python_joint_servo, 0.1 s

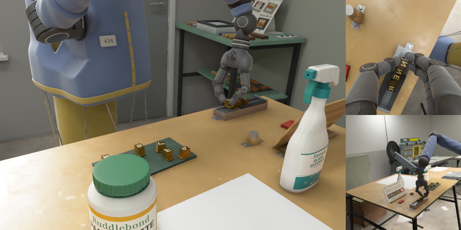R joints 124 -4 -114 106 -74 28 5, 612 131 67, 4 -28 -96, -99 -13 0, 12, tips 0 -18 176, 15 12 176, -15 20 178. Torso joints 587. Base. Camera 1166 -744 456, -62 66 -41, 72 69 2
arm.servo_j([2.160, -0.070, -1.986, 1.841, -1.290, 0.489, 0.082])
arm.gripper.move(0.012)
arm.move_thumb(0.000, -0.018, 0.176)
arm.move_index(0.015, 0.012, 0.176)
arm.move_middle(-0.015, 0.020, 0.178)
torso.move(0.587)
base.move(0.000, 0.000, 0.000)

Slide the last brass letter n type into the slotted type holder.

arm.servo_j([2.171, -0.082, -1.999, 1.838, -1.266, 0.495, 0.100])
arm.gripper.move(0.000)
arm.move_thumb(0.000, -0.015, 0.175)
arm.move_index(0.015, 0.013, 0.177)
arm.move_middle(-0.015, 0.014, 0.176)
